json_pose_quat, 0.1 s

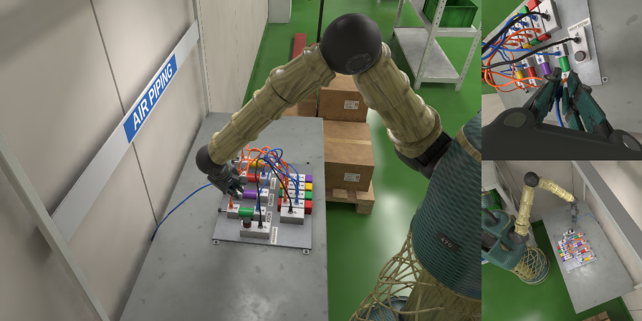R 559 -519 232, -39 -21 -90, 87 24 -43, 13. Base. Camera 932 259 1078, -35 -68 -64, -87 49 -4
{"arm": {"position": [0.559, -0.519, 0.232], "rotation": [0.094, -0.581, -0.782, 0.207], "gripper": 0.013}, "base": [0.000, 0.000, 0.000]}

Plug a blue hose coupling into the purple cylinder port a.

{"arm": {"position": [0.510, -0.510, 0.268], "rotation": [0.037, -0.641, -0.735, 0.219], "gripper": 0.000}}
